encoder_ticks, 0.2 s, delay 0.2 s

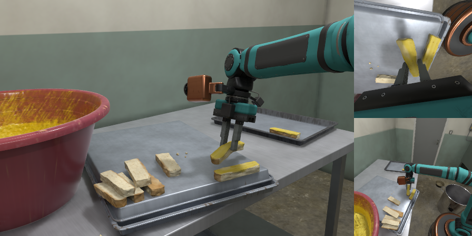R joints -28 9 92 14 86 -116, 618 354 122, -22 16 -96, -61 -79 1, 25. Camera -231 387 442, 95 12 -27, 12 -99 -3
1733,2147,3099,2212,3027,722,25

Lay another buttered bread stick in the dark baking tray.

1768,2168,3073,2213,3029,735,24
